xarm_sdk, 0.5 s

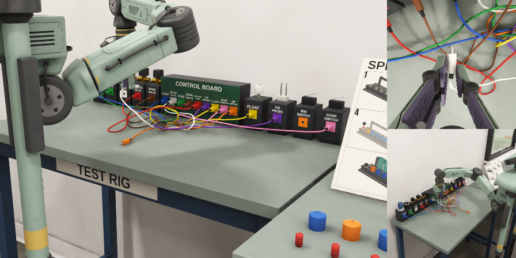R 673 235 121, 6 -3 -100, -27 -96 1, 11. Base. Camera -339 -953 394, 72 65 -26, 67 -74 1
arm.set_servo_cartesian([672.7, 234.8, 120.9, 179.5, -3.6, -15.3])
arm.set_gripper_position(81)
base.move(0.0, 0.0, 0.0)

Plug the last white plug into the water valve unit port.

arm.set_servo_cartesian([701.3, 366.3, 82.9, 180.0, -3.9, 5.5])
arm.set_gripper_position(3)
